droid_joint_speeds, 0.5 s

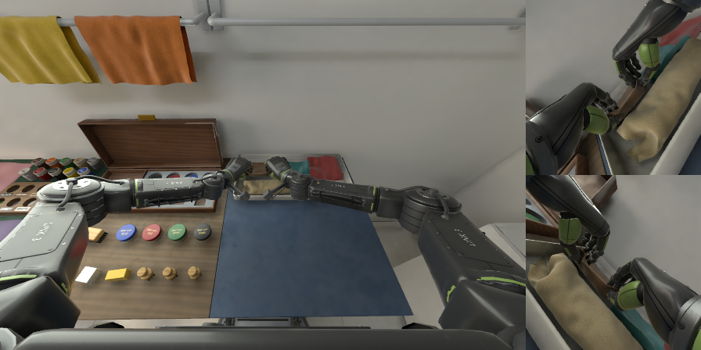R joints 62 30 -93 89 -9 -38 84, 600 -29 841, 48 17 -86, 76 40 51, 2, tips 16 42 122, 21 59 125, 4 58 124, -13 55 121, -28 56 109. L joints 69 35 -103 91 -13 -34 93, 596 65 839, 47 -17 -87, -75 44 -49, 1, tips 16 -42 123, 21 -58 124, 4 -57 125, -12 -53 121, -27 -55 109. Torso joints 426. Base. Head 0 49. Camera 102 0 1392, 66 0 -75, 0 -100 0

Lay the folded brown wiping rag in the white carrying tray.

[0.02, -0.01, 0.00, 0.00, 0.02, 0.00, -0.01, 0.95, -0.003, -0.023, 0.008, 0.001, 0.016, 0.004, 0.000, 0.008, 0.003, 0.000, 0.012, 0.000, 0.000, 0.011, 0.000, 0.02, -0.01, 0.00, 0.00, 0.03, 0.00, -0.01, 0.97, -0.003, 0.026, 0.008, 0.001, -0.013, 0.004, 0.001, -0.012, 0.003, 0.000, -0.014, 0.000, 0.000, -0.011, 0.000, 0.000, 0.000, 0.000, 0.000, 0.00, 0.00]
